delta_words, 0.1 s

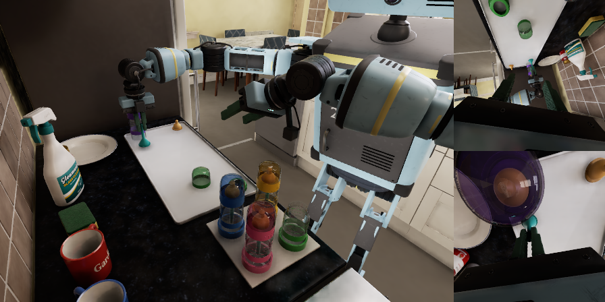R -312 431 881, 0 100 0, 85 0 52, 9. L 26 256 586, -61 60 51, -79 -37 -49, 58. Base. Camera 516, 0 52 86, 100 -1 0

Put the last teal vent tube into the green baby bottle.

R right 12 up 22 near 8 ccw 3 close 1 L right 0
